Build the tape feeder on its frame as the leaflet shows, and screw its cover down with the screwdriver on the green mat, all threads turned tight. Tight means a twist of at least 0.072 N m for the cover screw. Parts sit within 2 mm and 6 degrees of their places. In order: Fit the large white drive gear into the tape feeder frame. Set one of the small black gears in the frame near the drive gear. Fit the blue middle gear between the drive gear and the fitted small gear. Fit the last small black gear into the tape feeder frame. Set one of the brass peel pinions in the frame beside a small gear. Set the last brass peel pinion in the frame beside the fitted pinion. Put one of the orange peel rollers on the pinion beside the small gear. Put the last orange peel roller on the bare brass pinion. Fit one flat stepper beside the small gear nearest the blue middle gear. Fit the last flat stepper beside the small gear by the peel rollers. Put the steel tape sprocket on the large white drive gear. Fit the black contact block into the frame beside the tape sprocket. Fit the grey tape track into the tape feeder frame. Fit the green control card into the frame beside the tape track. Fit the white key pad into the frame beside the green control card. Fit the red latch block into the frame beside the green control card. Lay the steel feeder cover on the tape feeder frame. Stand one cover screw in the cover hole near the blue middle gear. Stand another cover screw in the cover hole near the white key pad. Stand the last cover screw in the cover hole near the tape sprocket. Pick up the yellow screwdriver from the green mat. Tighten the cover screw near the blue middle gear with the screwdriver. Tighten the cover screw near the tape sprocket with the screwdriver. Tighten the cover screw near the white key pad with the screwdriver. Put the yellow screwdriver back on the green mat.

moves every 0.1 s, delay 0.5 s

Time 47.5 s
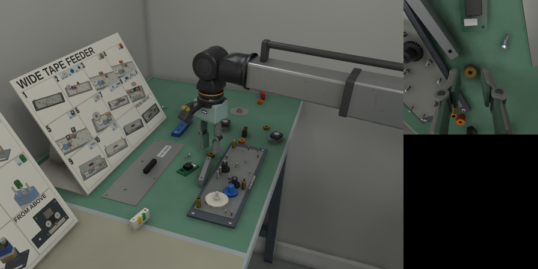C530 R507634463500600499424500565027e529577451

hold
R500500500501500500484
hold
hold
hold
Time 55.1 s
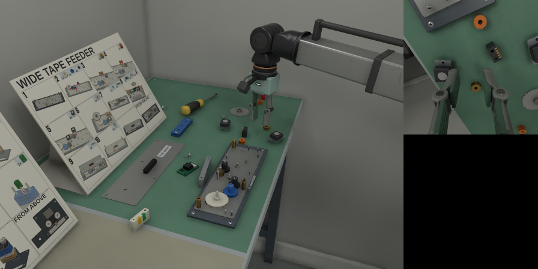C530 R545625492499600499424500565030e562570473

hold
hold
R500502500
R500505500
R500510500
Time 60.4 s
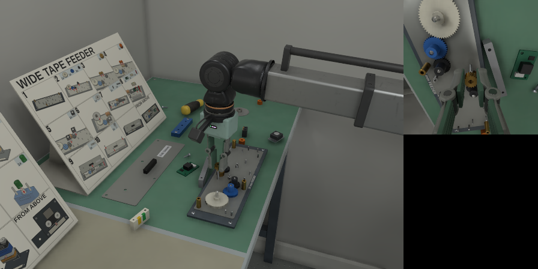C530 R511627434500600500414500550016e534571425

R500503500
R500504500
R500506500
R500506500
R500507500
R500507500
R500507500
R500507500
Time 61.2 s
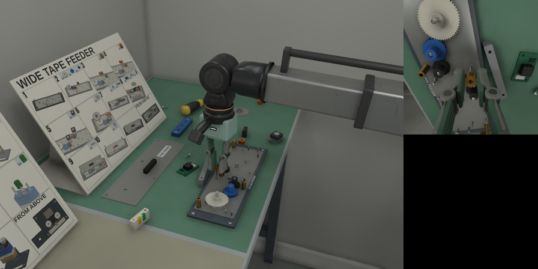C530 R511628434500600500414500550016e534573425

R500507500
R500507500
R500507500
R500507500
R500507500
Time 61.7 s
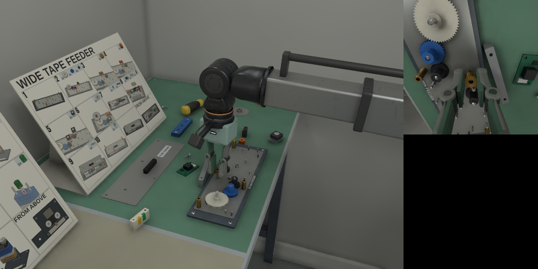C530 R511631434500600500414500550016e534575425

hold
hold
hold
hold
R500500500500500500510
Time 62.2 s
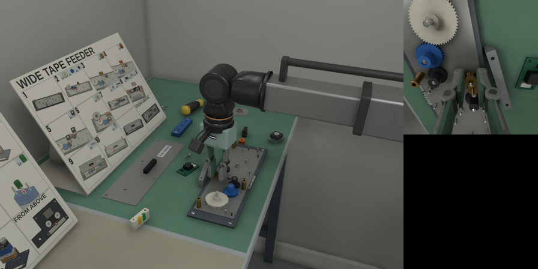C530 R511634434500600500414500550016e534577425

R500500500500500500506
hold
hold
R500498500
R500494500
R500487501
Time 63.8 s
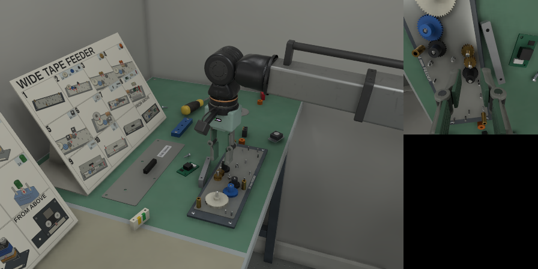C530 R514625443500600500412500548026e537570430

R523502554500494499500
R519504543
R512506528500497500500
R506506513501499500503
hold
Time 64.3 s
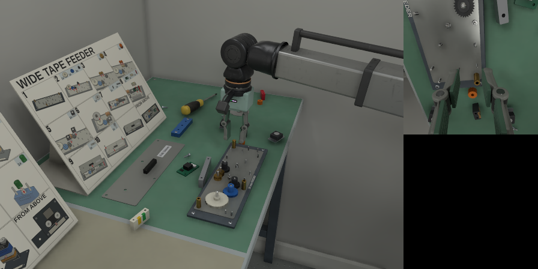C530 R524625466499600500408499539030e545569451

hold
R500500500500500500500
hold
hold
hold
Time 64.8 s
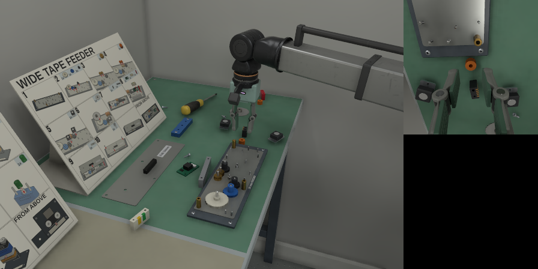C530 R530627480500600500406500535033e550571465

hold
R500502500
R500505500
R500509501
R500513501
R500516501
R500518500
R500517500
R500516500
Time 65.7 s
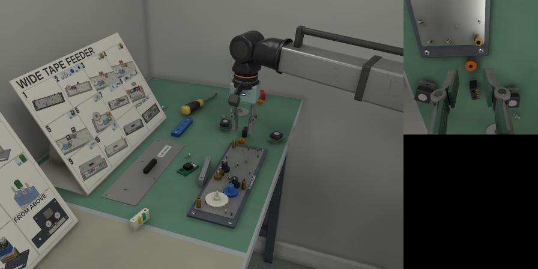C530 R530628480500600500406500535033e550572465

R500512500
R500509500
hold
hold
hold
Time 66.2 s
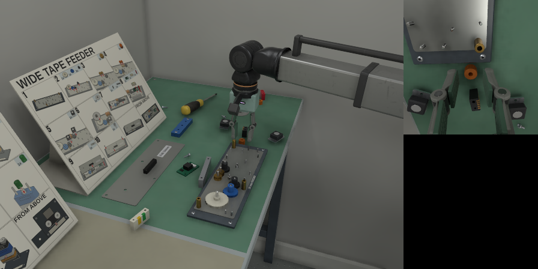C530 R530635480500600500406500535033e550578465

R500500500500500500480
hold
hold
hold
R500500500500500500493
hold
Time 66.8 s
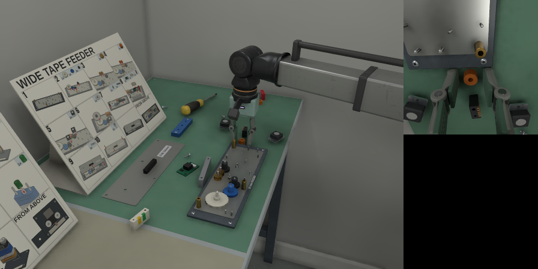C530 R530637480500600500406500535033e550580465

hold
R500500500500500500504
hold
hold
hold
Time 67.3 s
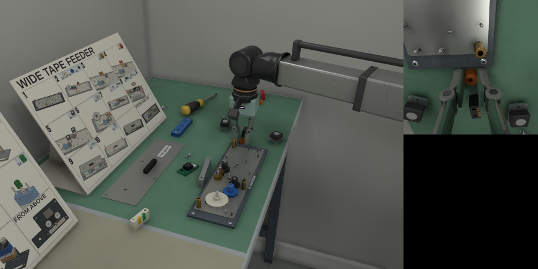C530 R530637480500600500406500535017e550580465

hold
R500496500
R500491500
R500482500
R499475498
R495470490500502500500
R491471479500505500500
R485479464500509500500
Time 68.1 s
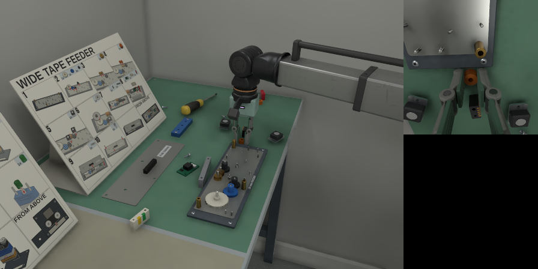C530 R530637480500600500406500535017e550580465

R480488453500512500500
R477495445500513500500
R476498442500514500500
R476500441500514500500
R476500442499514500500
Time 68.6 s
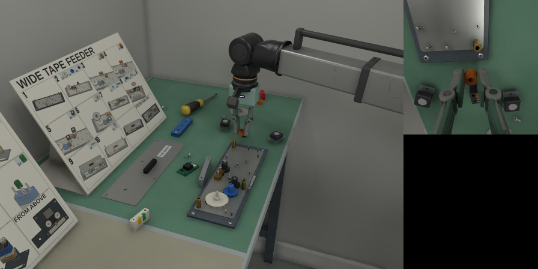C530 R529627478500600500407500537017e549572463

R478503447499513500500
R481505454499511500500
R487506469500508500500
R493505484
R497504495
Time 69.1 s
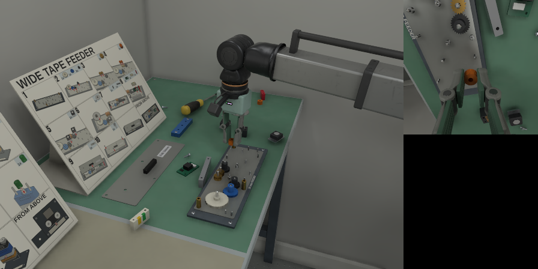C530 R520624456500600501415500553017e542569444

R499502499
hold
hold
hold
hold
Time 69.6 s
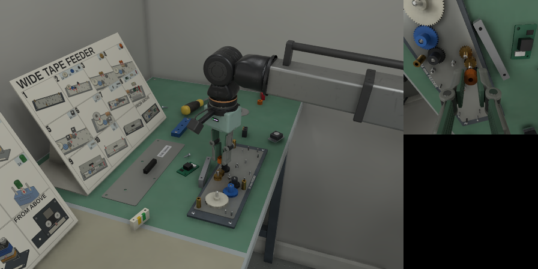C530 R513626440500600500424500565017e536571429

R501502500
R501504500
R501506500
R500506500
R500507500
R500507500
R500508500
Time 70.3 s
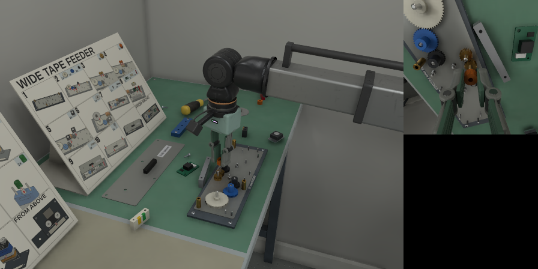C530 R513627439500600500424500565017e536571429

R500508500
R500509500
R500506500
hold
hold
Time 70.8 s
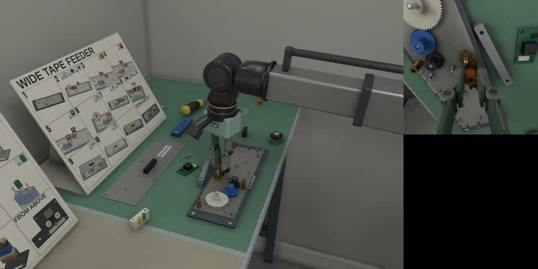C530 R513629439500600500424500565017e536573429

hold
R500500500500500500510
R500500500500500500506
hold
hold
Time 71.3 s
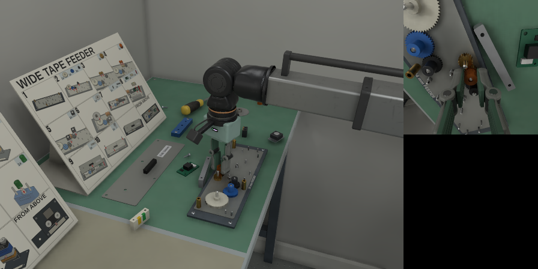C530 R513632439500600500424500565017e536576429

hold
R500496500
R501491501
R503483507500502500500
R506479516500504500500
R511482533500508501500
R517489548500511500503
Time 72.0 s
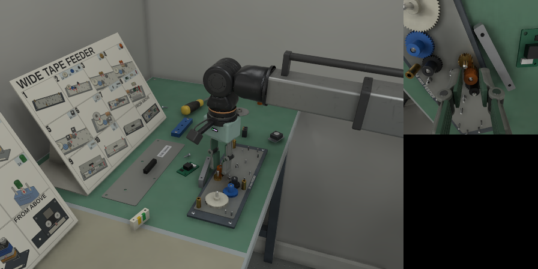C530 R513632439500600500424500565023e536575429

R521496559499513500500
R523499563499514500500
R523500564500515500500
R523500564500515500504
R523501564501515500500
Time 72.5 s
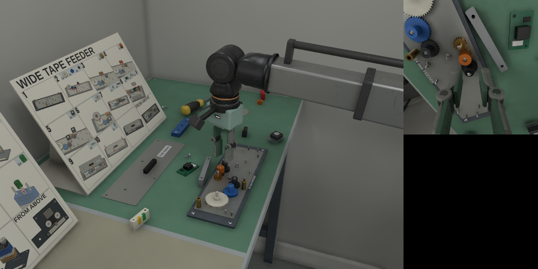C530 R515625446500600500427500569023e537570433

R523501564500515500500
R523501564500515500500
R523500564500515500500
R523500564501515499500
R523500564501515499503
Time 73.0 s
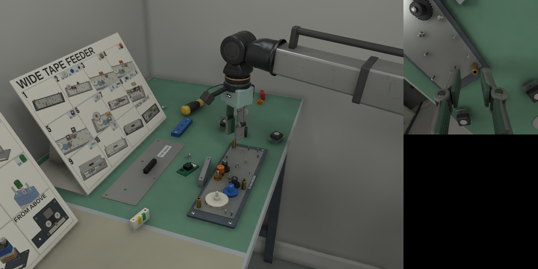C530 R524625471500600499443500582027e545569455

R523500564501515500500
R523500564500515500500
R523500564500515500500
R523500564500514500500
R523500564500514500500
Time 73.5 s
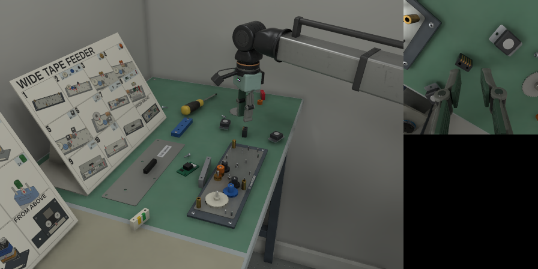C530 R535625500500600500464500593027e553569484

R523500564500515500500
R522501561500514500503
R520503556501513500500
R514505539501509500500
R508506522
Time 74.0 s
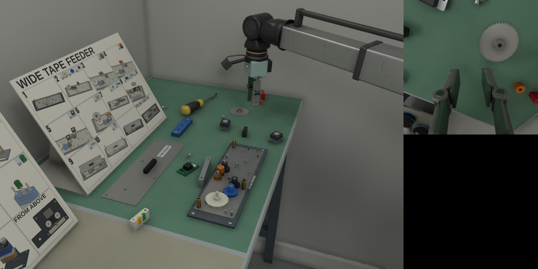C530 R544625527500600499484501599030e560569508

R503505509
hold
hold
hold
hold
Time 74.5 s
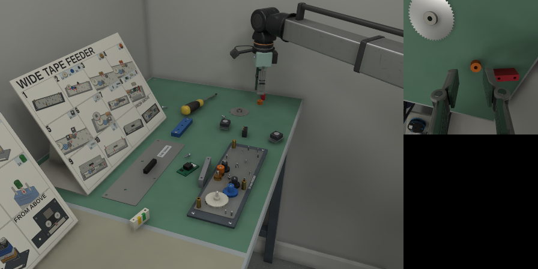C530 R551626546499600499499501600033e565570525

R500502500
R500505500
R501510500
R501514499
R501516499
R500517499
R500516500
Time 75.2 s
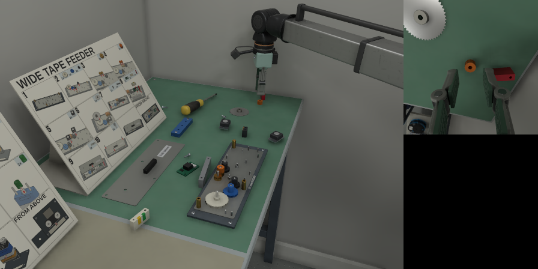C530 R551627548499600500500500600033e566571527

R500515500
R500512500
R500509500
hold
hold
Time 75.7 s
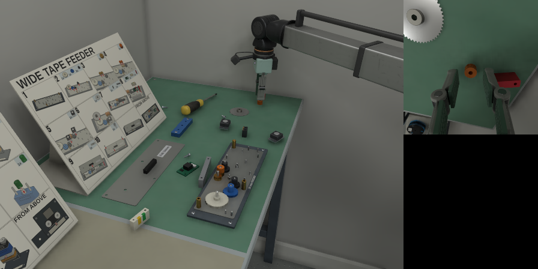C530 R552632547499600500500500600033e566576527

hold
R500500500500501499480
hold
hold
hold
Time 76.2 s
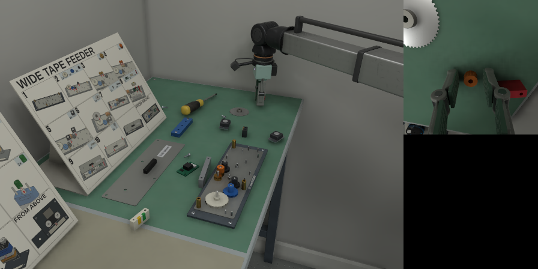C530 R551637547499600500500500600033e566580527

R500500500500500500493
hold
hold
hold
R500496500
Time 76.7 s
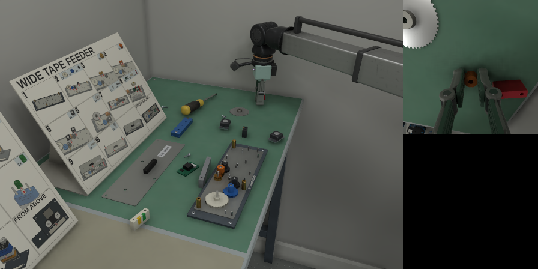C530 R551637547500600500501500600017e566580527

R500490500
R500480500
R499472497500499500500
R495470486500496500500
R489472471500492500500
R483481454500488500500
R479490443500485500500
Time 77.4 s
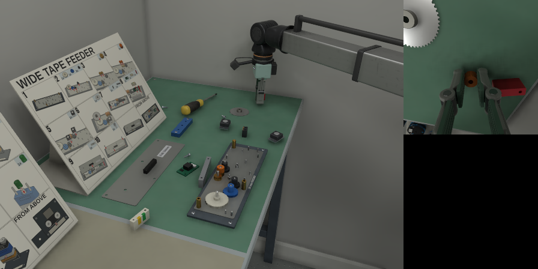C530 R551635547500600500501500600016e566579527

R477496437500483500500
R477499435499482500500
R477500435499482500500
R476500434499482500500
R476500434500483500500
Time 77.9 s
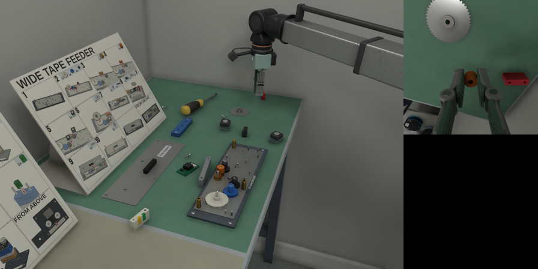C530 R547625535500600500489500599016e562569515

R476500434500483500500
R476500434500483500500
R476500434500482500500
R476500434499482500500
R476499434499482500500
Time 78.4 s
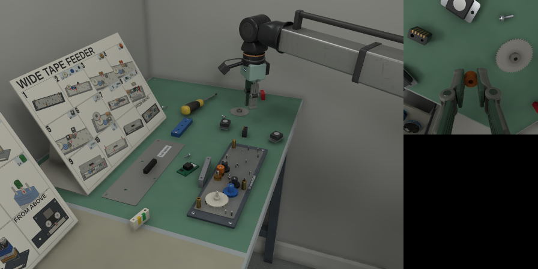C530 R537625508500600500465500594016e555569491

R476499434499483500500
R476500434500483501500
R477500435500483501500
R477500435500483501500
R476500435500482500500
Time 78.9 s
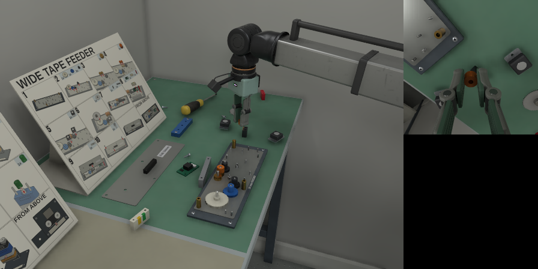C530 R528624481501600500443500582016e547569466

R476500435499482500500
R478502439499484500500
R481504447499486500500
R487506464500491500500
R493506481500495500500
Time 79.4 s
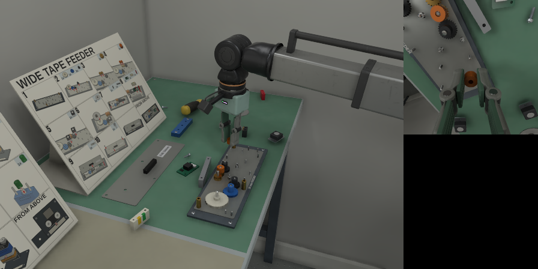C530 R519624457500600501426500567016e541569446

R498504493
hold
hold
hold
hold
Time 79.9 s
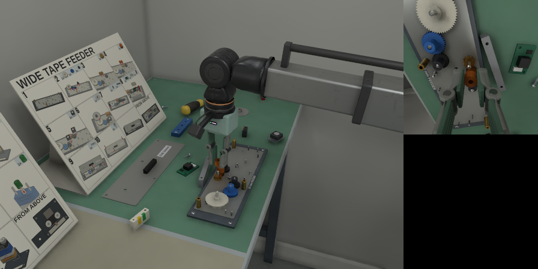C530 R511626435500600500414500551016e534570426

R500501500
R500502501
R500504501
R500505500
R500505500
R500505500
R500506500
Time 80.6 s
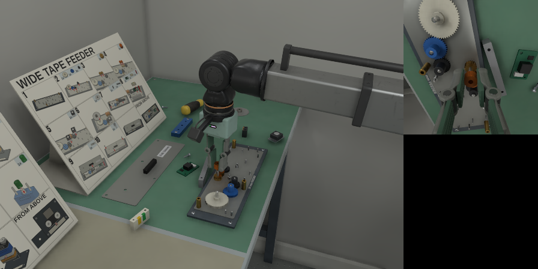C530 R511627434500600500414500551016e534571424

R501506500
R501506500
R500506500
R500507500
R500507500
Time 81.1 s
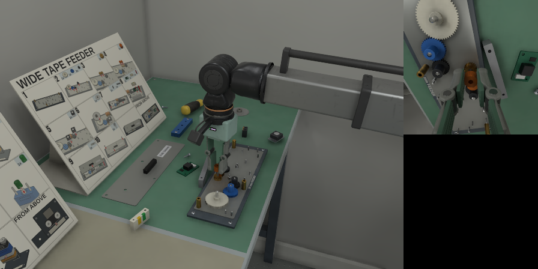C530 R511628434500600500414500551016e534572425

R500505500
R500503500
hold
hold
hold
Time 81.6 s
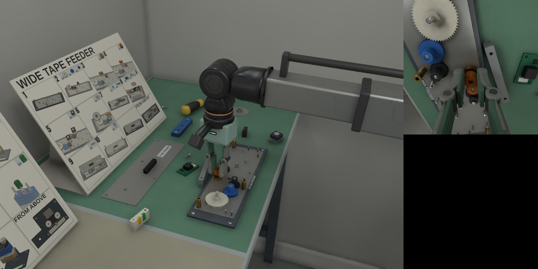C530 R511631434500600500414500551016e534575425

R500500500500500500510
R500500500500500500506
hold
hold
hold
hold
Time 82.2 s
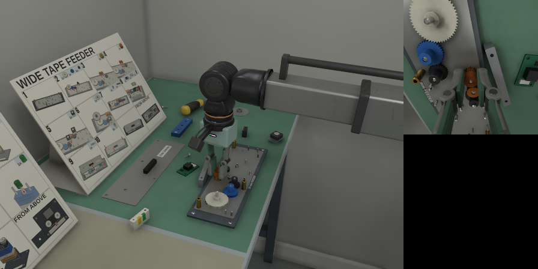C530 R511632434500600500414500551016e534576425

R500497500
R500493500
R500487504500502500500
R501480510500505500500
R503480521500511500503
R504485532500517500500
R505493540500521500505
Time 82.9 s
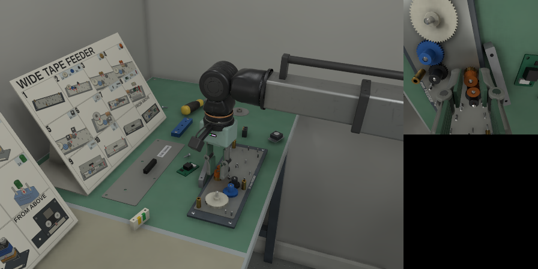C530 R511632434500600500414500551023e534576425

R505498543500523500500
R506500545500524500500
R506500545500525500500
R506500546500525500504
R505500545500525500500
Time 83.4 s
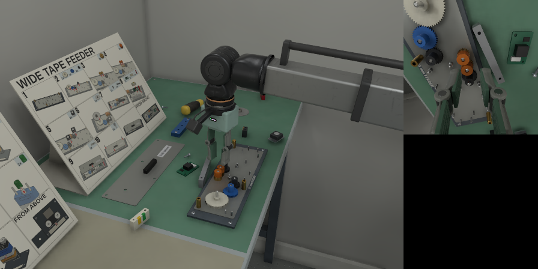C530 R512625443500600500423500564028e535569432

R505500545500524500500
R506500545500524500500
R506500545500524500504
R506500545500525500500
R505500545500525500500
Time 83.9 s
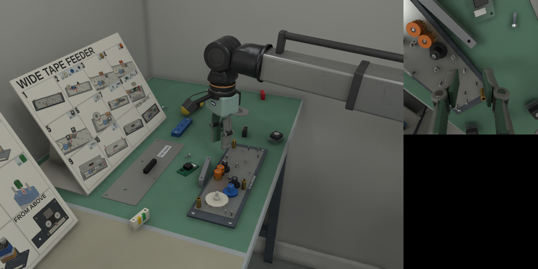C530 R514625462500600500450500586032e536569449

R506501545500525500500
R506501545500524500504
R506500546501524500500
R505500545501524500500
R505501544500523500500
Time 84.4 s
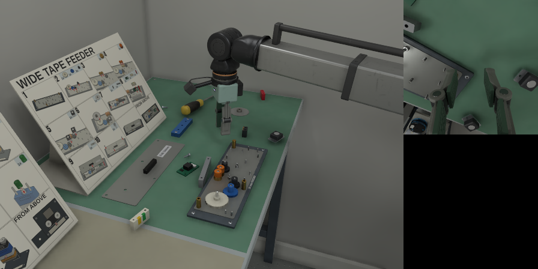C530 R516625478500600499479501598036e537569463

R504504535500519500500
R503506524500513500500
R502506512500507500503
hold
hold
